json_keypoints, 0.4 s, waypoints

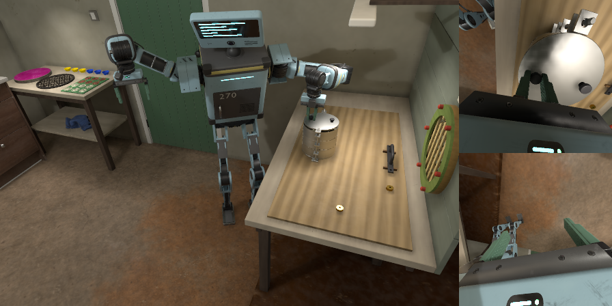R 379 -484 428, 0 0 -100, 0 -100 0, 110. L 360 334 203, 0 -1 -100, 50 87 -1, 21. Base. Camera 1635 -206 973, -81 7 -58, 14 99 -7
{"right": {"points": [378.7, -484.5, 547.8, 378.8, -419.5, 427.8, 378.8, -549.5, 427.8]}, "left": {"points": [360.3, 335.2, 323.5, 370.3, 352.0, 203.3, 350.0, 316.4, 203.6]}, "base": [0.0, 0.0, 0.000]}

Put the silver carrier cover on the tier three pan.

{"right": {"points": [378.6, -484.7, 547.8, 378.7, -419.6, 427.8, 378.7, -549.6, 427.7]}, "left": {"points": [360.4, 335.5, 320.1, 365.5, 343.6, 200.1, 355.5, 326.0, 200.2]}}
